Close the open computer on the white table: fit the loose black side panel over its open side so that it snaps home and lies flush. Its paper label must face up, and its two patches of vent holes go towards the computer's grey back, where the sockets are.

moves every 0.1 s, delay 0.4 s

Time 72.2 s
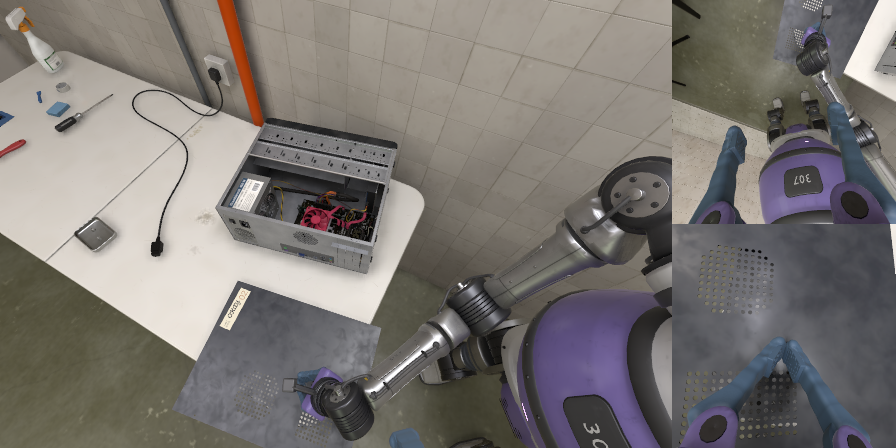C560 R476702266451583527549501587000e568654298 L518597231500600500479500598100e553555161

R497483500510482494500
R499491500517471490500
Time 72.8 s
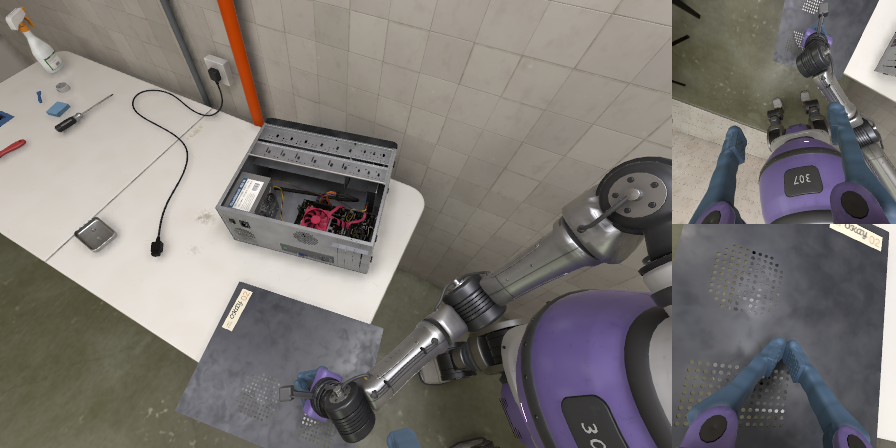C560 R476697266452583527524483595000e565654301 L518598231500600500479500598100e553555161

R506499499517473493500
R511500498510489501500
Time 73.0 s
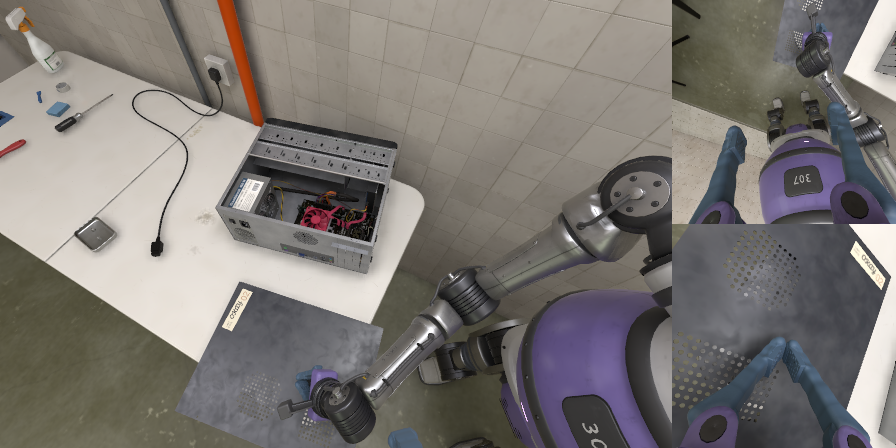C560 R476698266452583527491464593000e562652304 L517598231500600500479500598100e553555161

R517501495509495507500
R521500495510495510500
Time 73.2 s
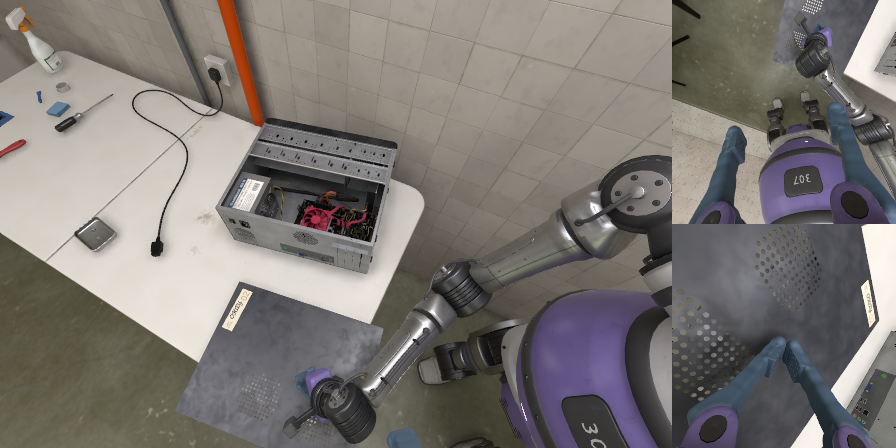C560 R476697266452583527459451577000e559651308 L517598231500600500479500598100e553555161

R523500495511494510500
R523500495512494510500
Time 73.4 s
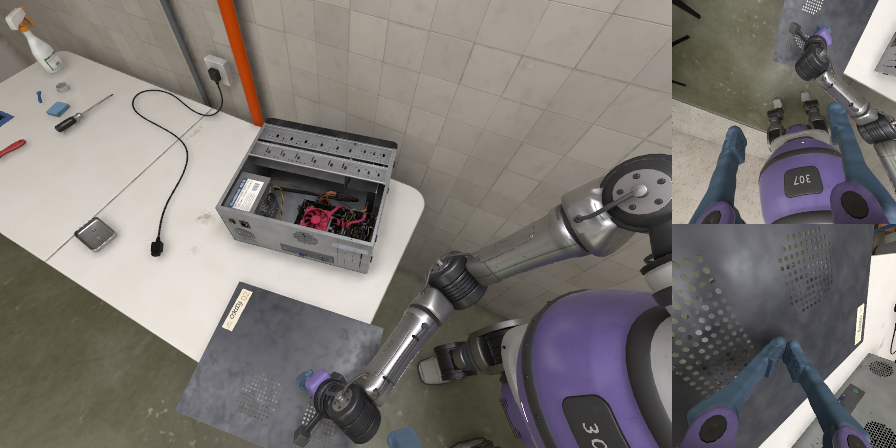C560 R479697266448581529452445568000e559651310 L517598231500600500479500598100e553555161

R523500494512494511500
R522500494511493511500
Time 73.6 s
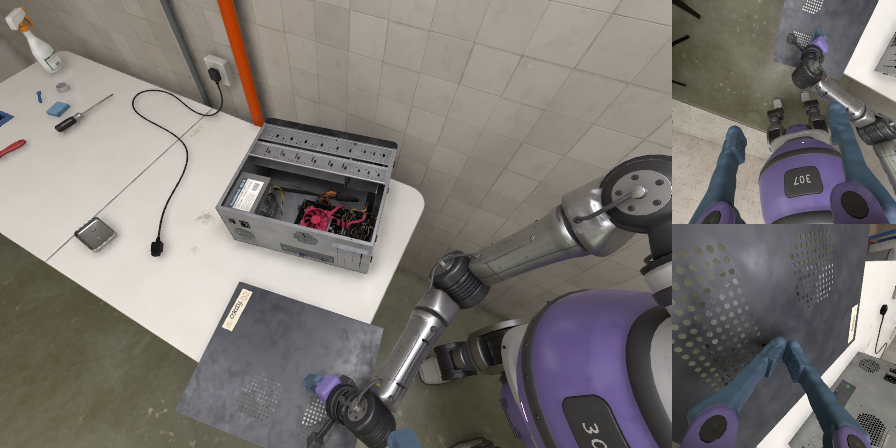C560 R483697264441574533454436561000e563653311 L517598231500600500479500598100e553555161

R523500494512493511500
R523499494512494511500
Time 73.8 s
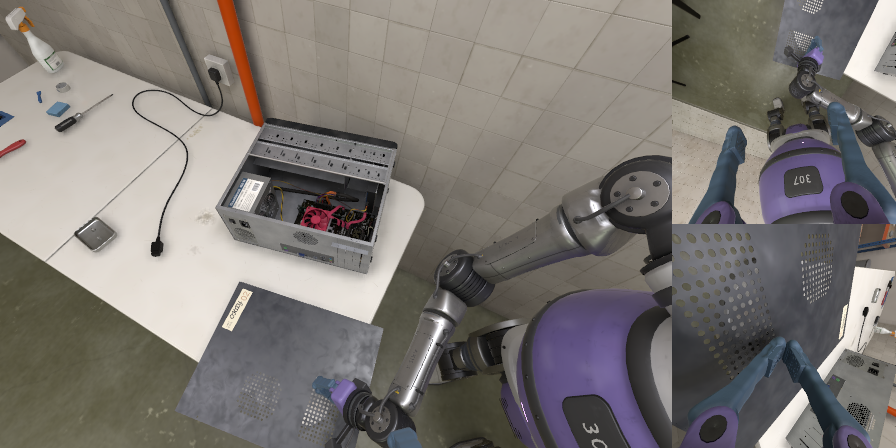C560 R489697264434566536456427553000e566654312 L517598231500600500479500598100e553555161

R523500493511494510500
R523499493511494510500
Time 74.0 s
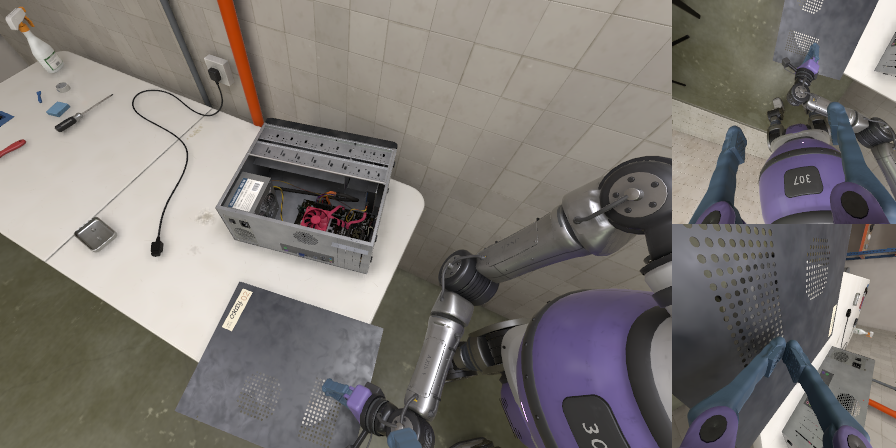C560 R494697262426557537461419544000e569655314 L517598231500600500479500598100e553555161

R524499494512494511500
R523499494512494511500e504502498
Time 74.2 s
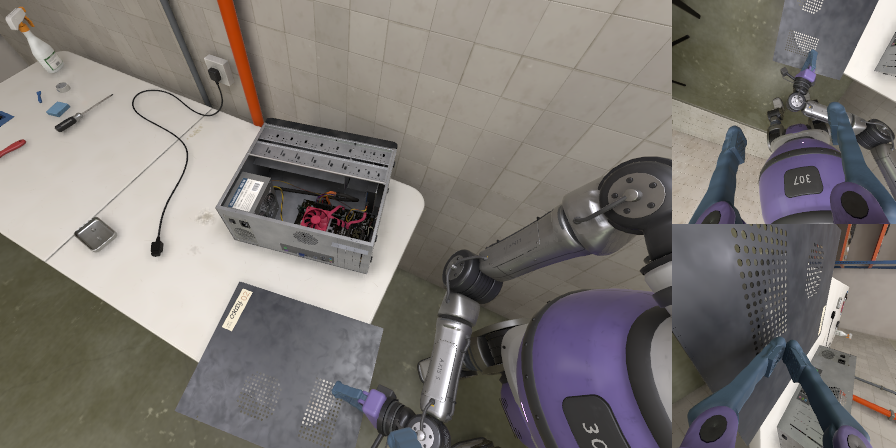C560 R499697261420546538466413535000e571656314 L517598231500600500479500598100e553555161

R523500493511494510500e499500498
R521501494510494510500e496499496
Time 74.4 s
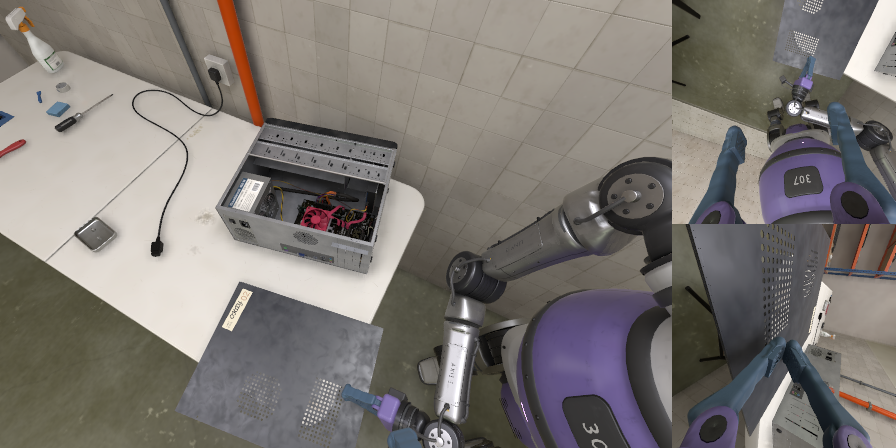C560 R504697260415536538472408526000e573657314 L517598231500600500479500598100e553555161

R515508496508495508500e494498493
R509516498505497505540e494498490
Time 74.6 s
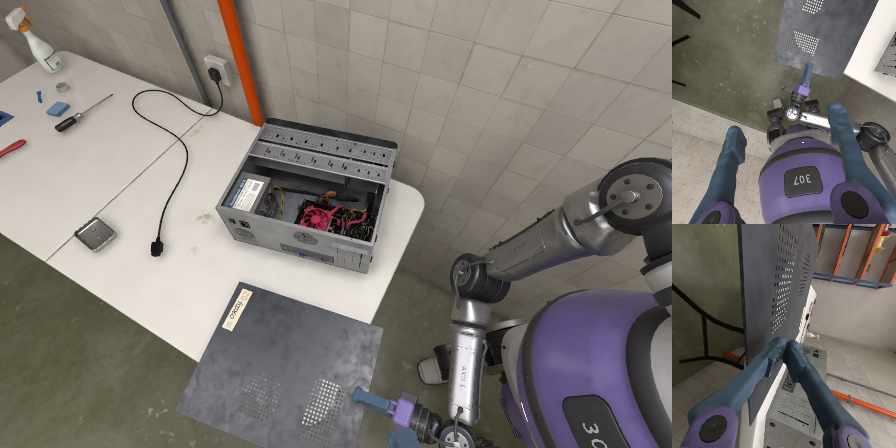C560 R510697259410525536479404516000e574658313 L517598231500600500479500598100e553555161

R504518499502498502500e494498489
R500516499501499500500e494498491
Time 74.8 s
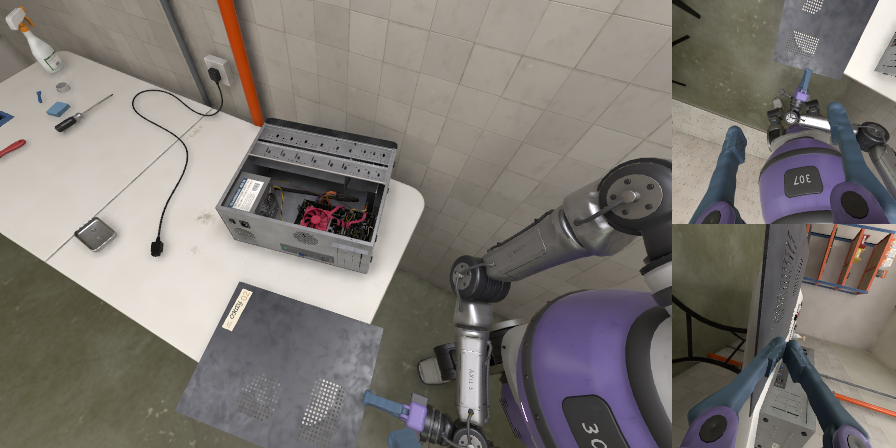C560 R515697257407515533487401508000e574658313 L517598231500600500479500598100e553555161

R499509500e496499495
R500502500500500500500
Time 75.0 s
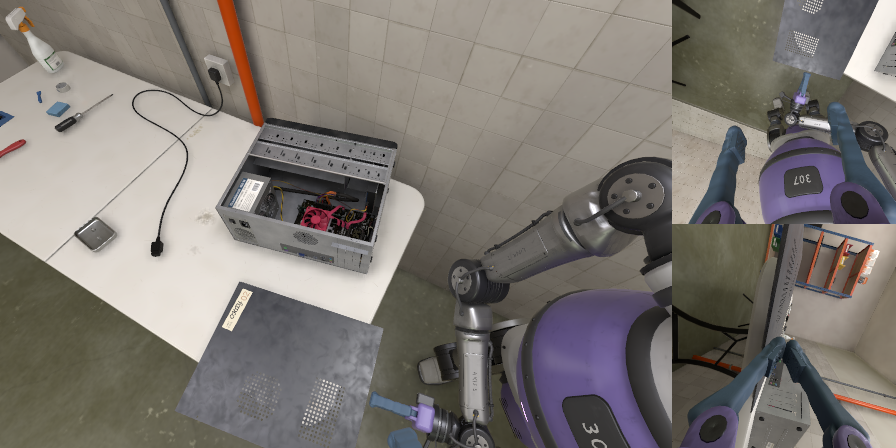C560 R517700257405509531491400503000e572657310 L517598231500600500479500598100e553555161

hold
hold
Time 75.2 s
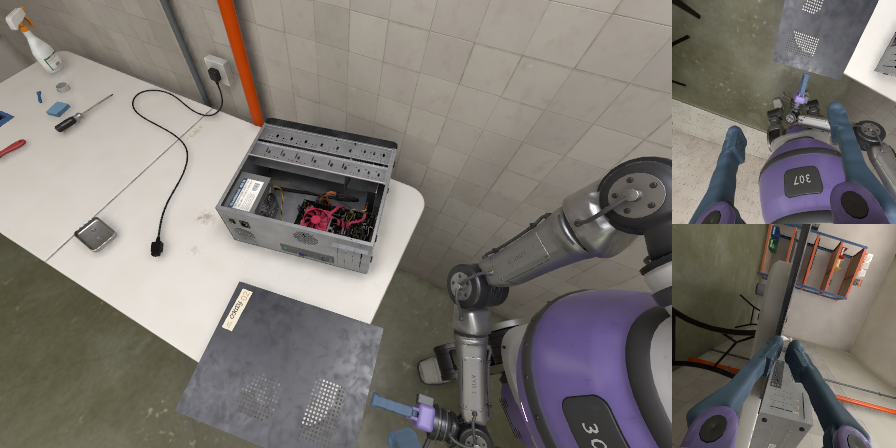C560 R517704257405509530492400502029e571657308 L517598231500600500479500598100e553555161

hold
hold
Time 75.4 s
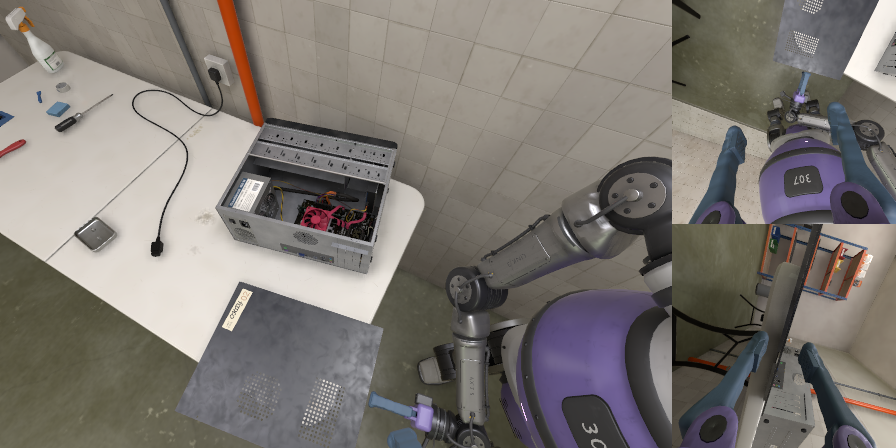C560 R517704257405508530492400502040e571657308 L517598231500600500479500598100e553555161

R493500504500499500500
R487500508
R483500509500499500500
R482501507
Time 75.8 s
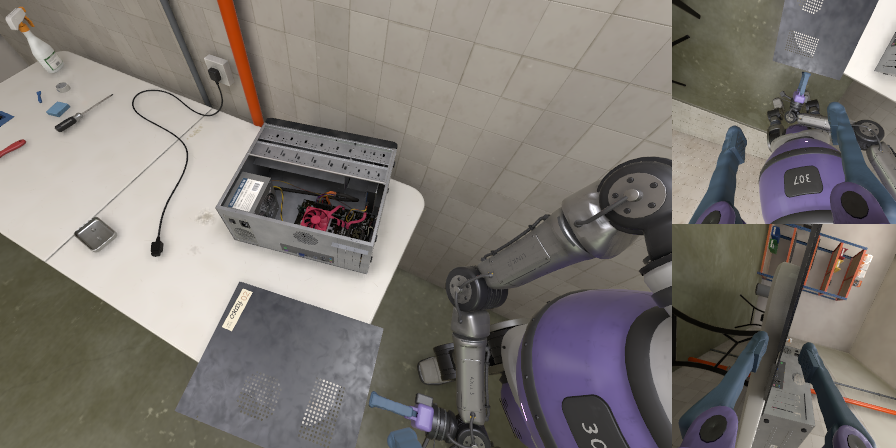C560 R517704257405509530492400502040e571657308 L517598231500600500479500598100e553555161

R483500505
R486500505
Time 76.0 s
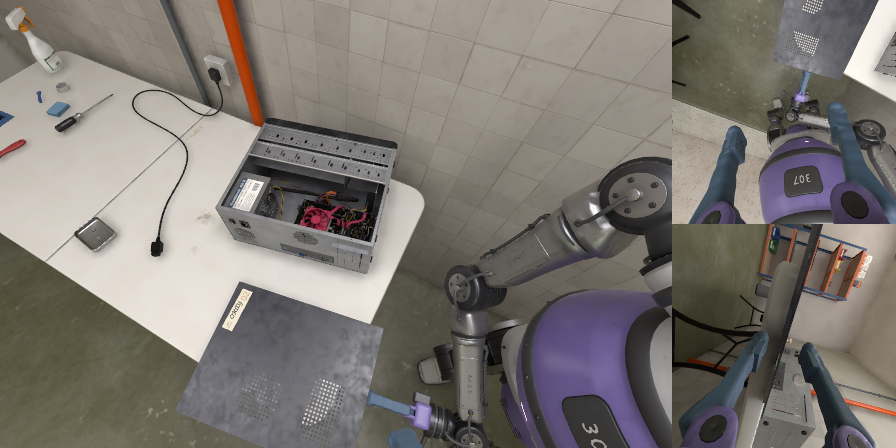C560 R514704258405508529492400502040e570656309 L517598231500600500479500598100e553555161

R492500503
R498500501
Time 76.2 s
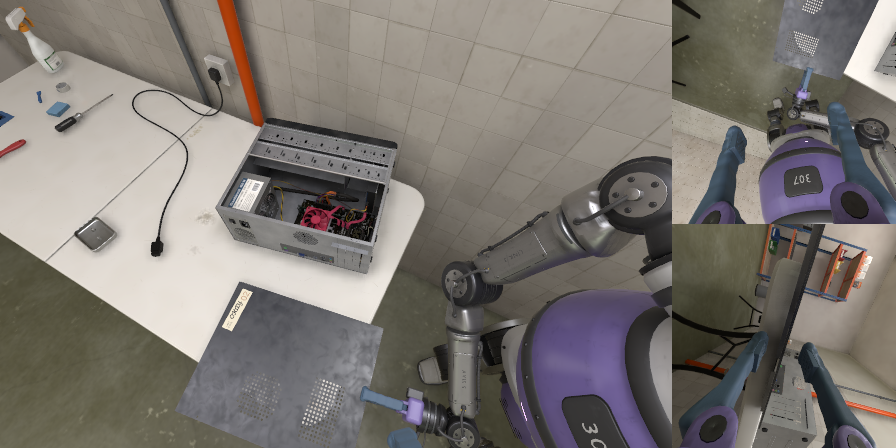C560 R510704260405509529492400502040e568656310 L517598231500600500479500598100e553555161

hold
R500500500500500500460
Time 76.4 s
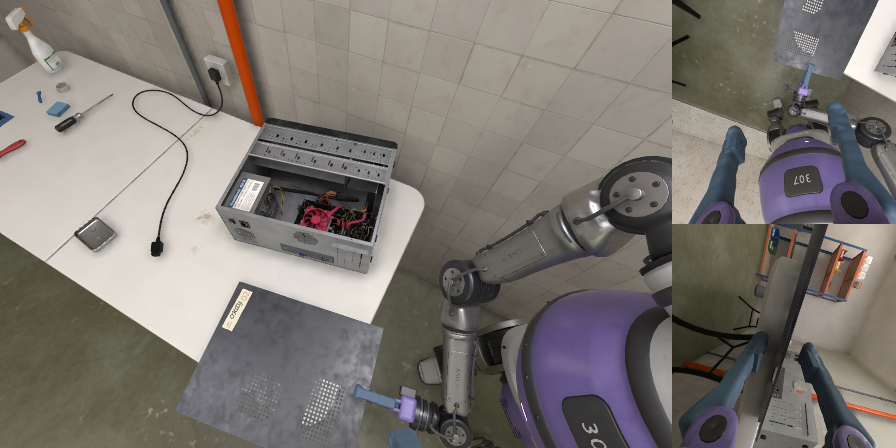C560 R507704261405508529492400502040e567655311 L517598231500600500479500598100e553555161

R500500500
hold
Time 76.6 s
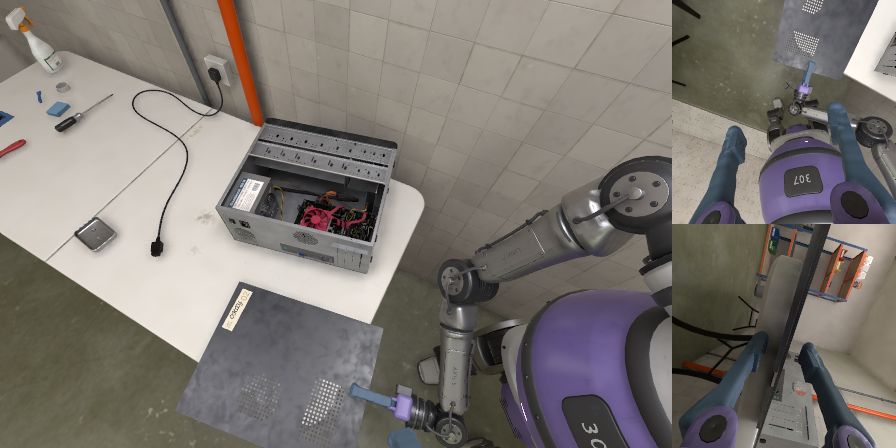C560 R506704261405508529492400502040e566655311 L517598231500600500479500598100e553555161

hold
hold
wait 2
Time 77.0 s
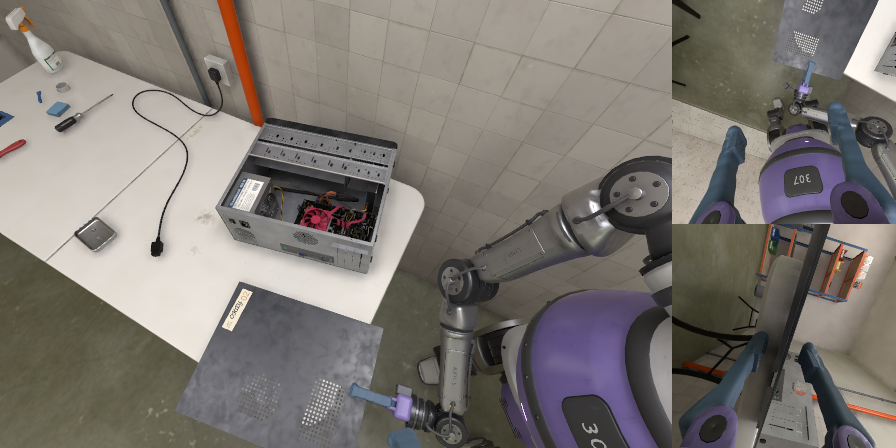C560 R506704261405508529492400502030e566655311 L517598231500600500479500598100e553555161

hold
R500488500501500503500
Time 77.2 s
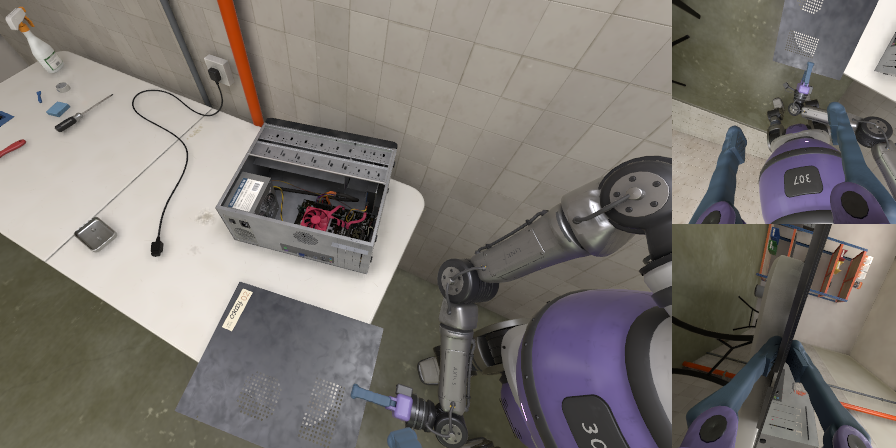C560 R506704261405508529492400502004e567655311 L517598231500600500479500598100e553555161

R500475500502500507500
R500468499503500509500
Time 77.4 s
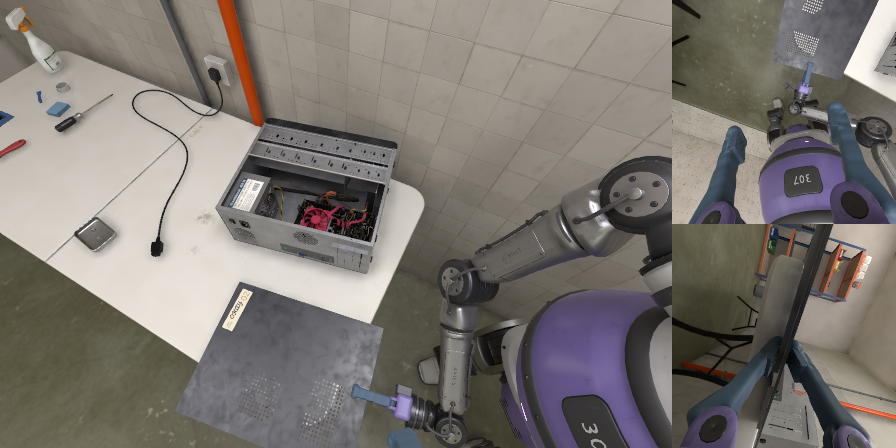C560 R506704261405507529493400502003e567655311 L517598231500600500479500598100e553555161

R500462500504500512500e499499507
R501457500504500513500e507502509
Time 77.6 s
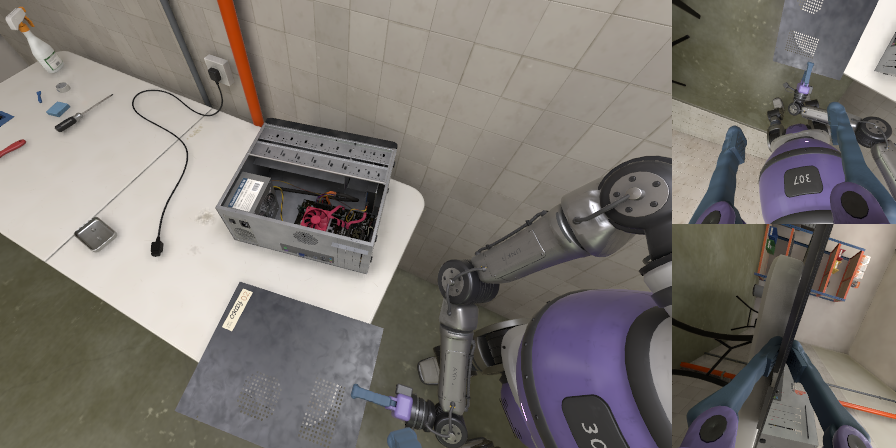C560 R506704261404506529494400501003e566655311 L517598231500600500479500598100e553555161

R501454502504501513500e511504512
R501450504504502512500e512505513
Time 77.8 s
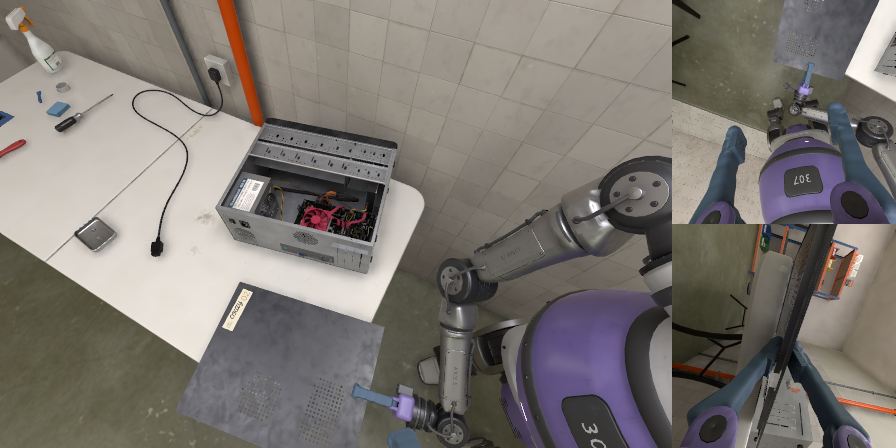C560 R506697261404500529500400500002e565654313 L517598231500600500479500598100e553555161

R500444507504503512500e513504513
R501442513504505512500e516504512
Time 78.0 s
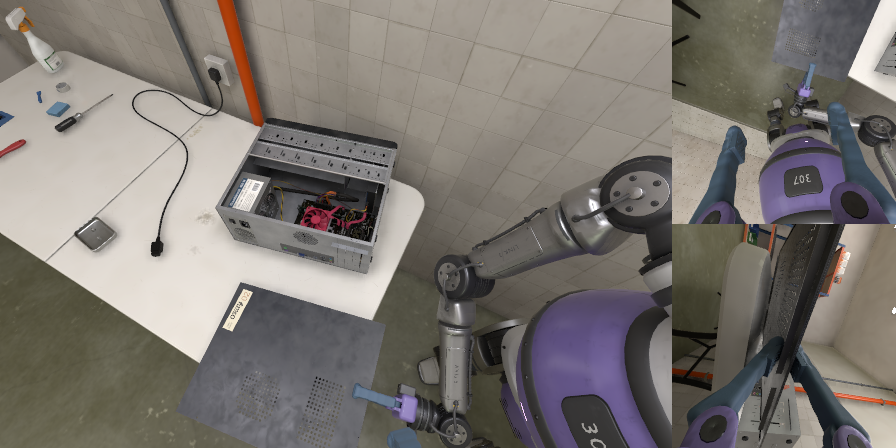C560 R506689261405491529508400497002e566654315 L517598231500600500479500598100e553555161

R503445520504508511500e520505511
R505454531504511511500e524506511
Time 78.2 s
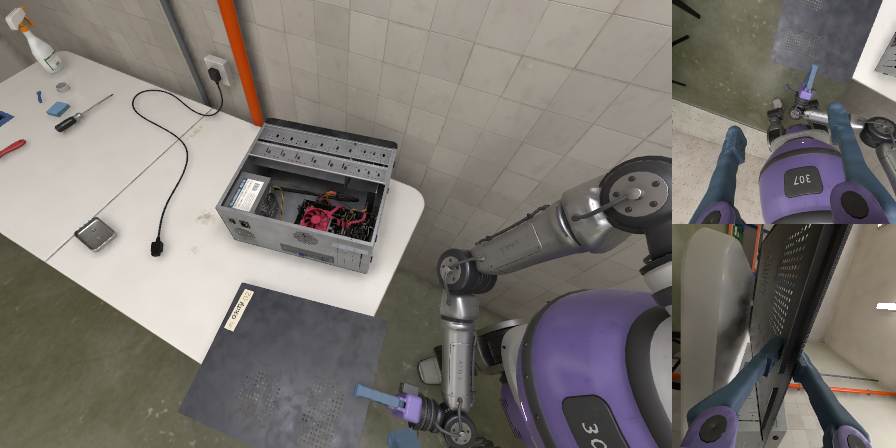C560 R506679261405486529513401496003e569656319 L517598231500600500479500598100e553555161

R506462540504512510500e525505513
R507472548504512508500e521501521
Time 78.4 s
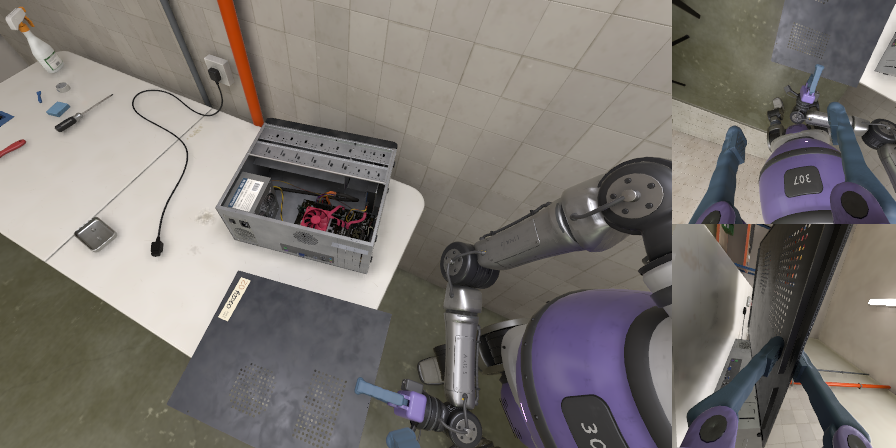C560 R506667263407481532518402493003e573657323 L517598231500600500479500598100e553555161

R508481551504511507500e521498524
R508489553503509506500e519495530
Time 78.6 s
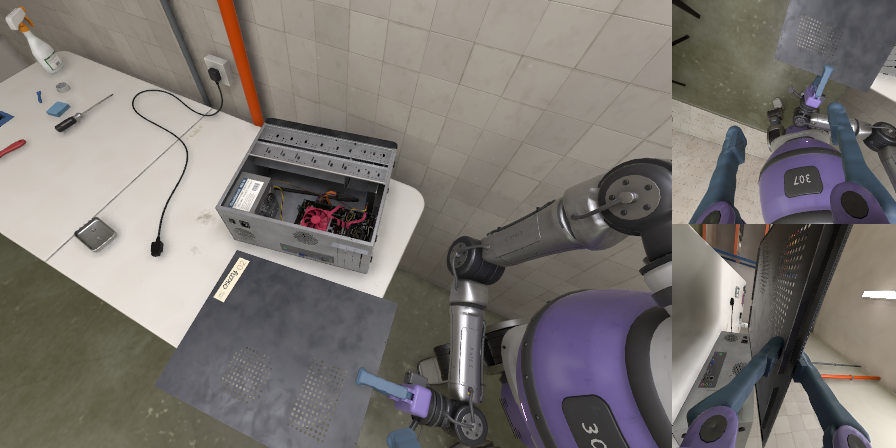C560 R507656269411477538521403490003e579658325 L517598231500600500479500598100e553555161

R509493554503506505500
R509496554503504505500
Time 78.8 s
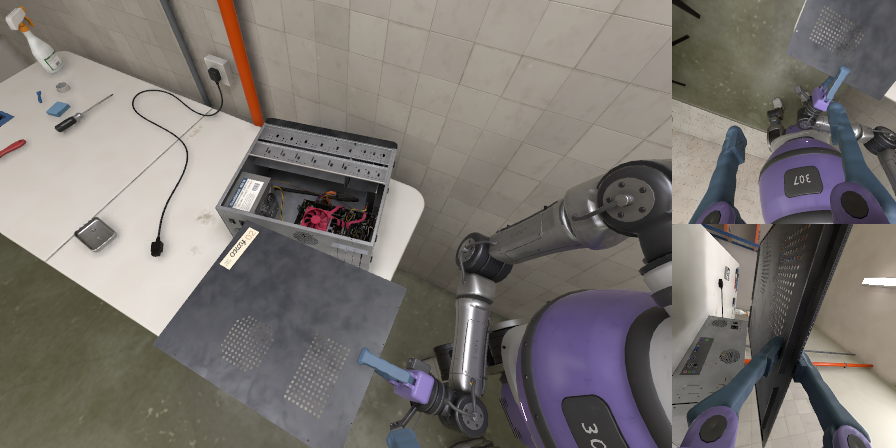C560 R508649279415473546523404487003e584659329 L517598231500600500479500598100e553555161

R509497553503503505500e518484539
R509497553503501504500e524481539
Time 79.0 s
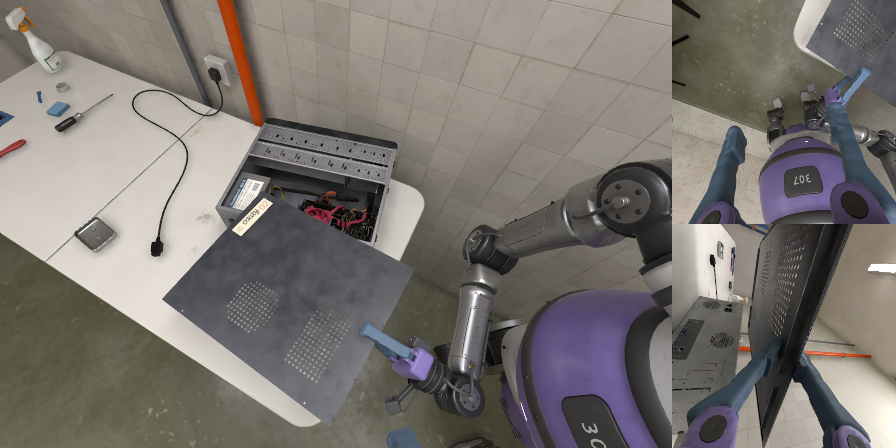C560 R509646291420472553523404484003e589658336 L517598231500600500479500598100e553555161

R510498554503499503500
R510498554503497504500
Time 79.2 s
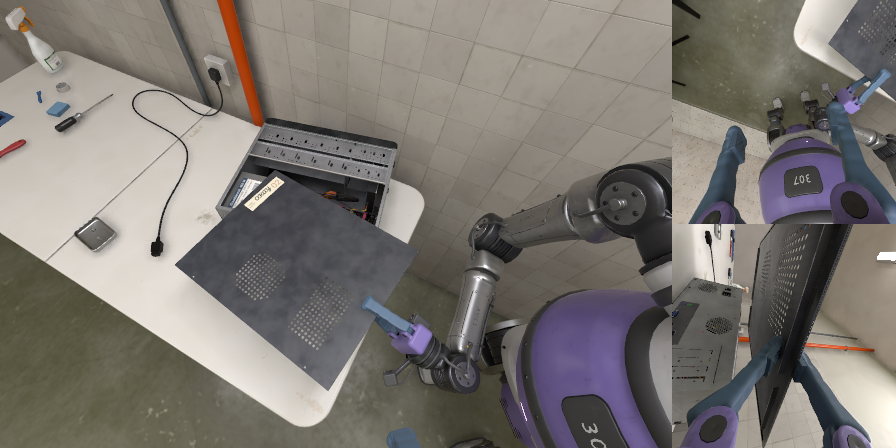C560 R511646303422472556522404484003e592655345 L517598231500600500479500598100e553555161

R510498554502496504500
R510496553502494503500
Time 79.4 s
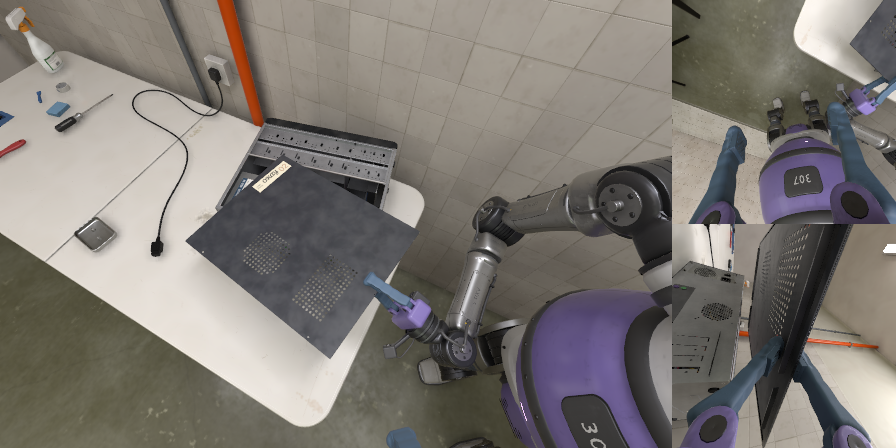C560 R512646315422473557522404484003e598651354 L517598231500600500479500598100e553555161

R511495553502492503500e501441546
R511494553502491504500e492432542
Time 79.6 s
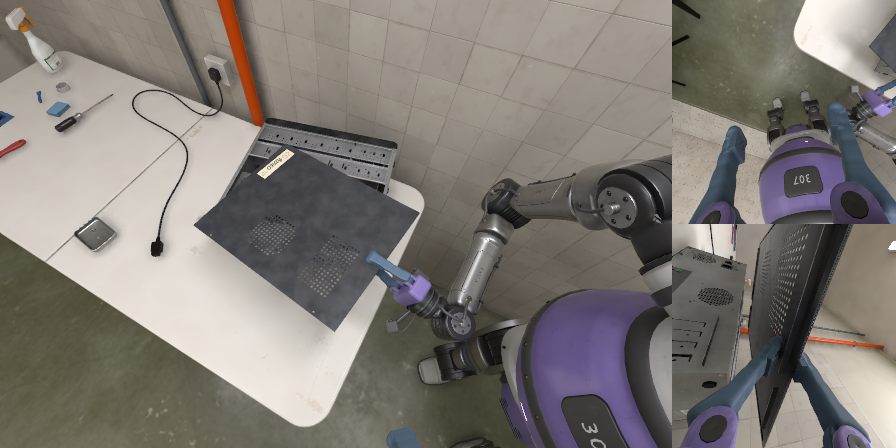C560 R514646327421474555521403485003e602643365 L517598231500600500479500598100e553555161

R511493553503490503500e481426534
R510491550502489503500e465424524
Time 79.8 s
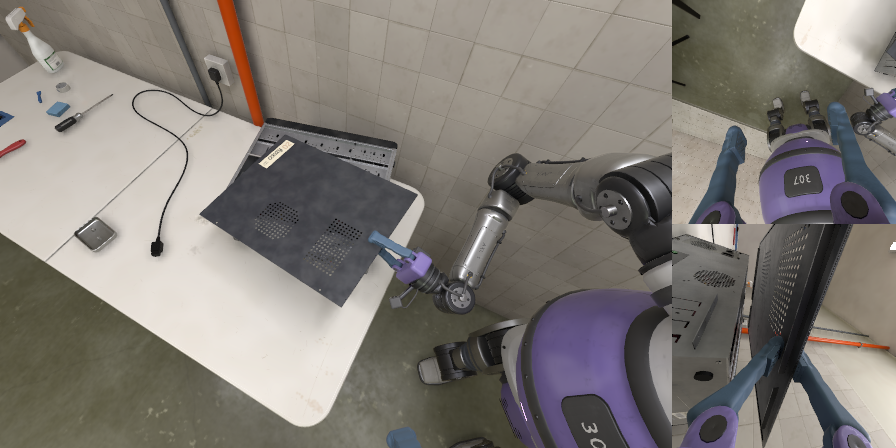C560 R516646339418476552521403487003e604631376 L517598231500600500479500598100e553555161

R501498500500500500500 L501499500
hold
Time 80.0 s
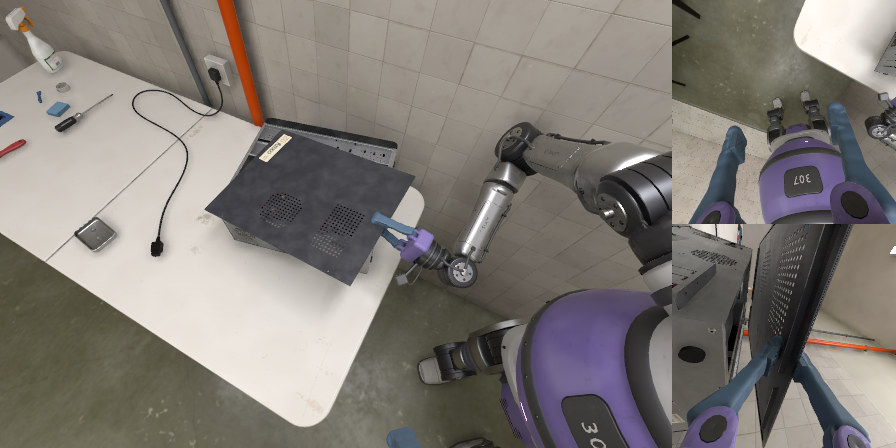C560 R518646350414478545520403490003e602615387 L517598231500600500479500598100e553555161

L501500500
hold
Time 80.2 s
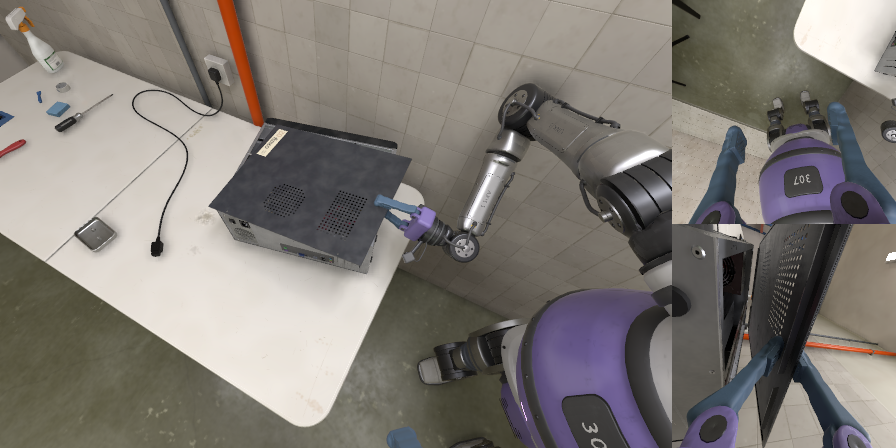C560 R519645358411479540519402490003e599606390 L517598231500600500479500598100e553555160

R500497501502499505500
hold
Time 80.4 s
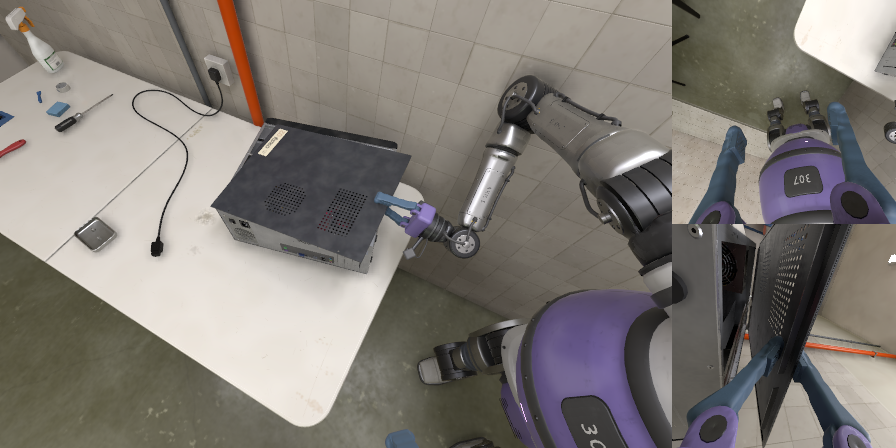C560 R519645358410483541515401493003e598605390 L517598231500600500479500598100e553555161

Re497503499
Re490499500
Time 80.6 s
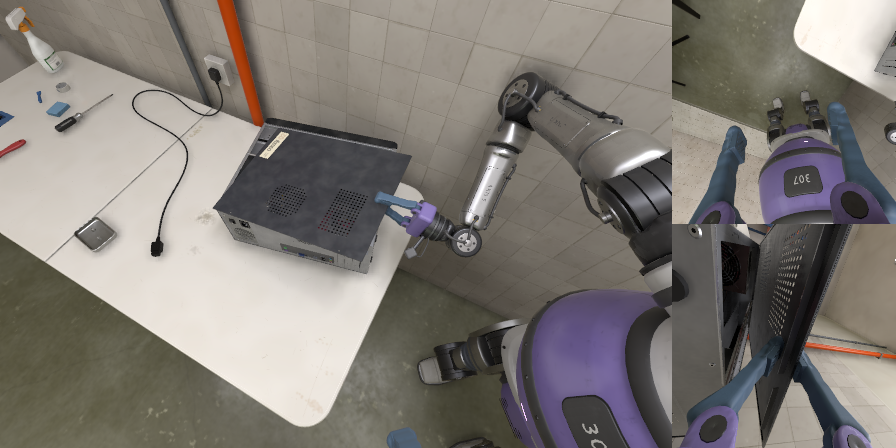C560 R519645358410483541516401494003e598605390 L517598231500600500479500598100e553555161

Re485497500
Re486497500
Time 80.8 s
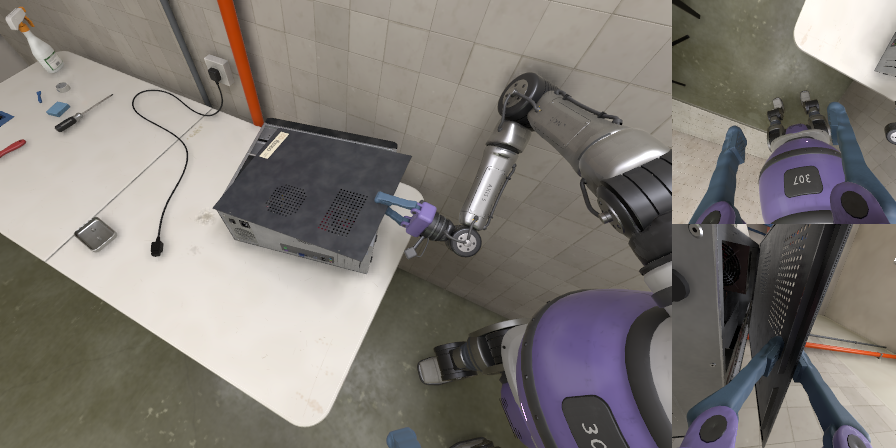C560 R519645358411483541516402494003e598605390 L517598231500600500479500598100e553555161

Re488499499
Re490499499
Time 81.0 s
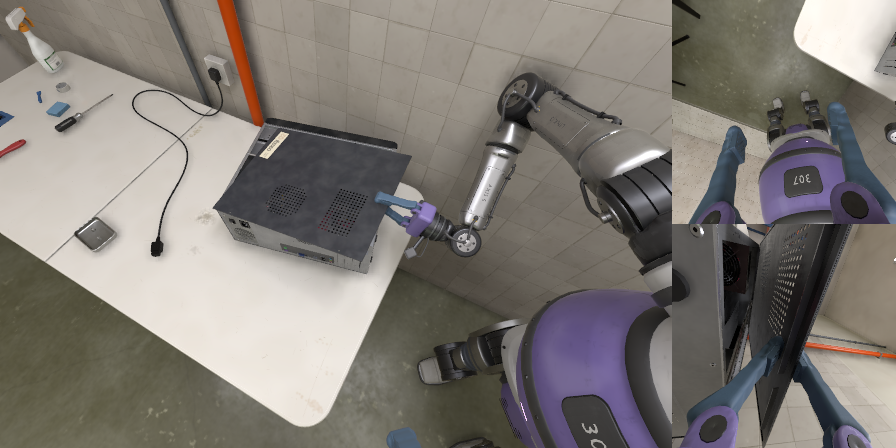C560 R519646358410483541516402494003e596604391 L517598231500600500479500598100e553555161

hold
hold
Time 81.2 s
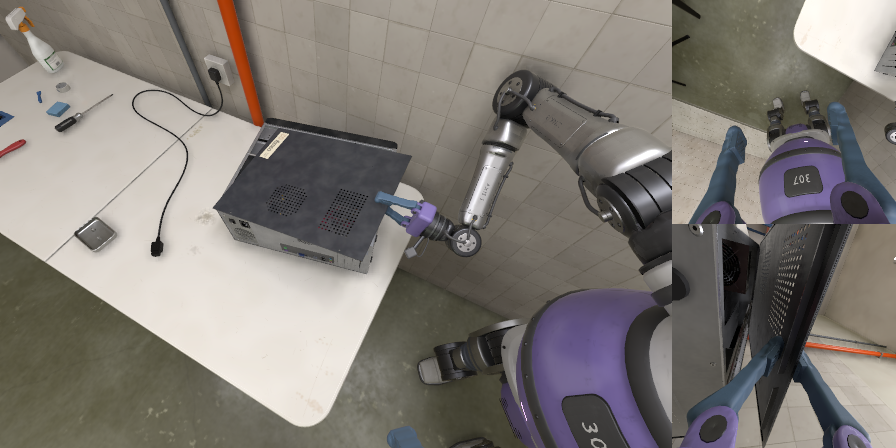C560 R519645358411483541516402494003e592602391 L517598231500600500479500598100e553555161

hold
hold
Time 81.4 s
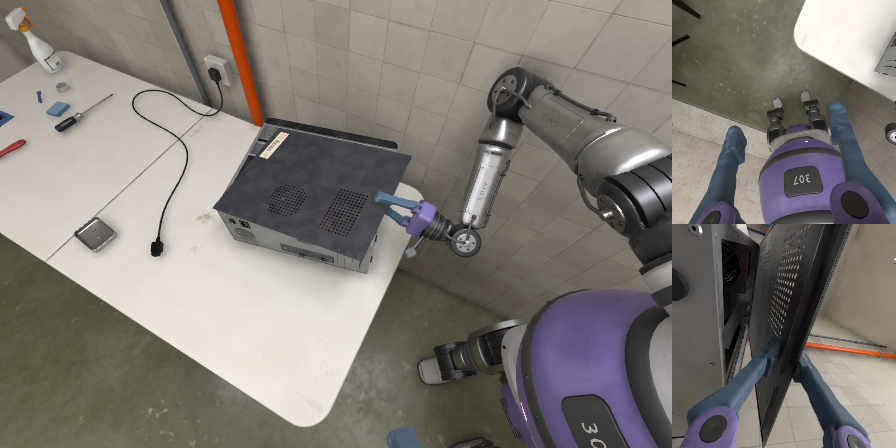C560 R519645358411483541516402494003e590601391 L517598231500600500479500598100e553555161

R500487501
R501478504503498505500
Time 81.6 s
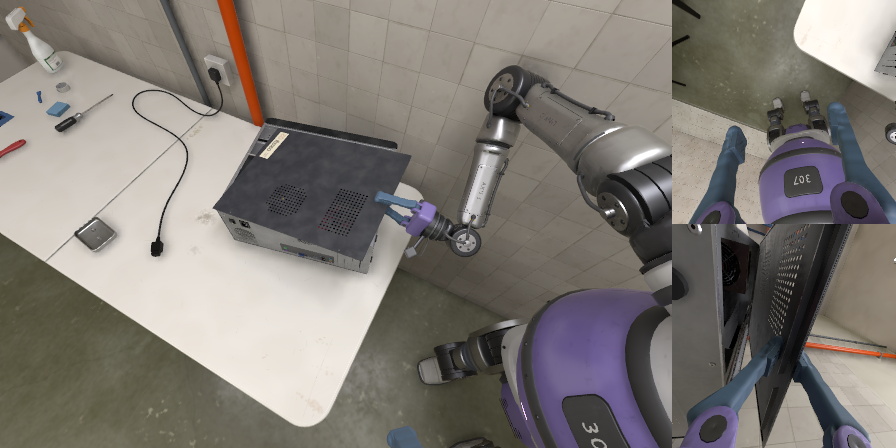C560 R519645358410483541516402494003e589601391 L517598231500600500479500598100e553555161

R502482514504495506500
R504492524504493508500
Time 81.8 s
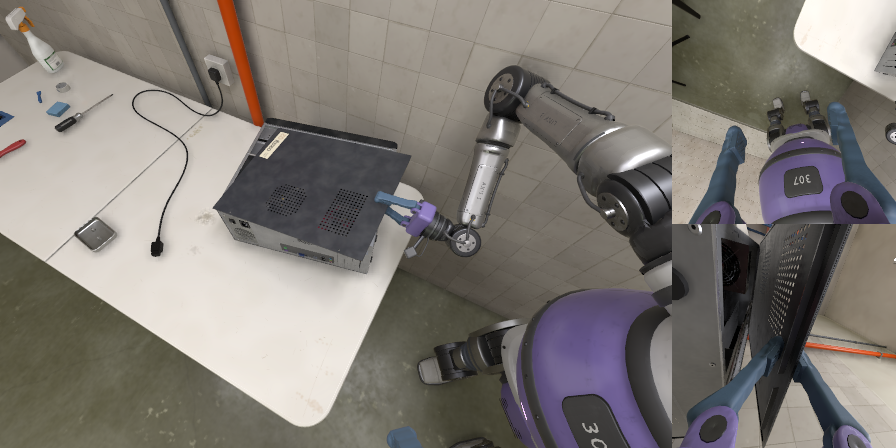C560 R519645358410483541516402494003e589601391 L517598231500600500479500598100e553555161

R506499529504493508500
R506500529504494507500
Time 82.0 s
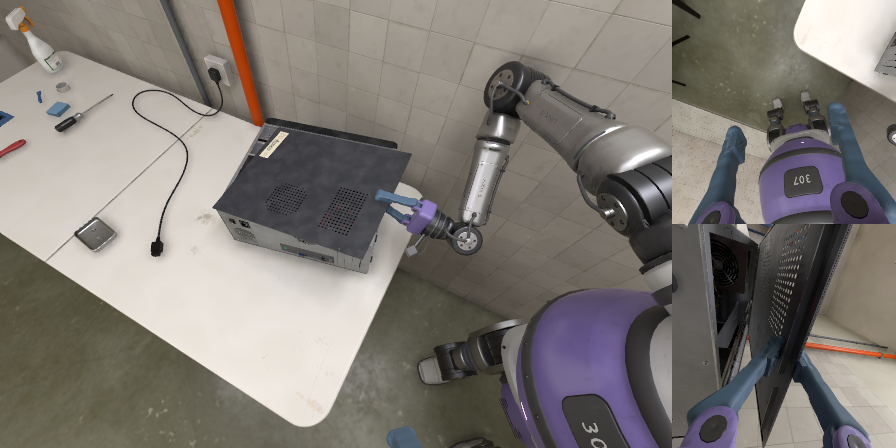C560 R519641359410483540516401494003e587595392 L517598231500600500479500598100e553555161

R505500524503495506500
R504499518502497507500
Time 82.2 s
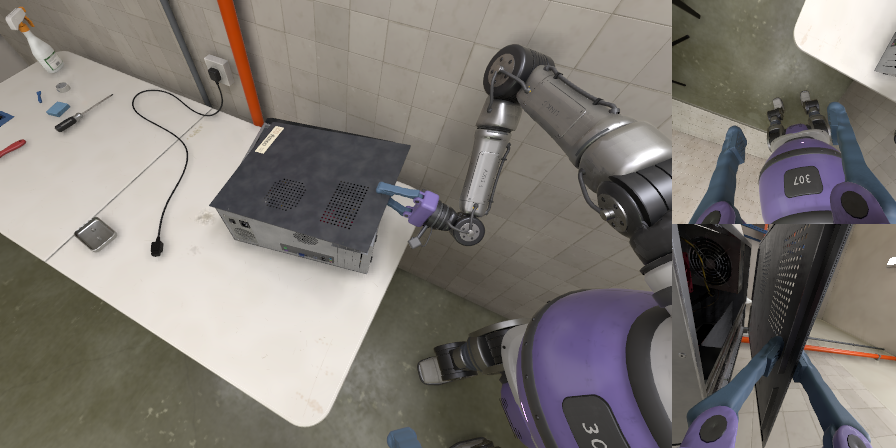C560 R520640364408481533518402494003e583587392 L517598231500600500479500598100e553555161

R503498511502499506500
R501497504502500505500
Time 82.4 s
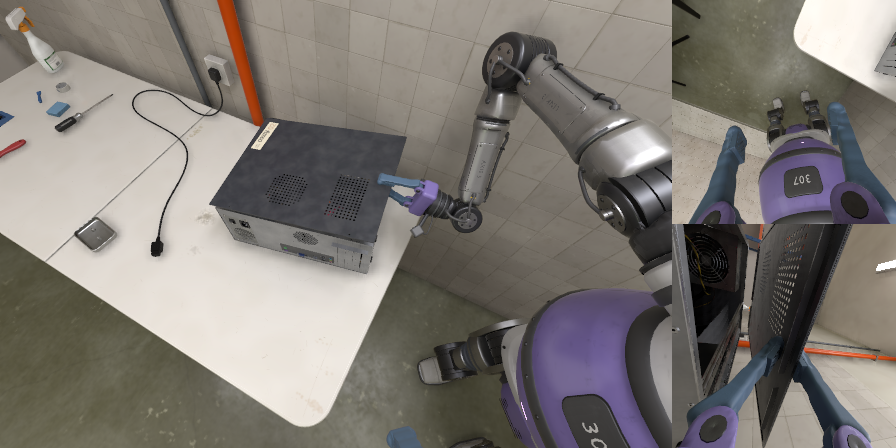C560 R521641370406478527521402494003e581582392 L517598231500600500479500598100e553555161

hold
R500496499502500507500
